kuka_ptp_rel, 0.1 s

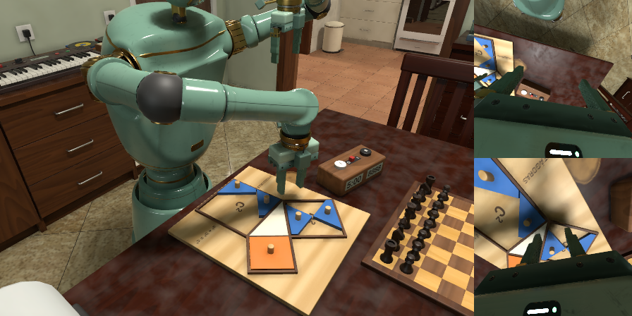R joints 117 20 -110 89 -104 89 -116, 555 -78 76, -1 0 -100, 42 91 0, 45. L joints 128 51 -70 127 -108 140 -148, 358 202 302, 0 0 -100, 0 100 0, 110. Torso joints 190. Base. Camera 869 -689 592, -52 66 -54, 79 61 -1

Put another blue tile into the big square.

R: PTP_REL {A1 -0.90, A2 -2.90, A3 -0.27, A4 -7.19, A5 1.18, A6 0.67, A7 -5.44}
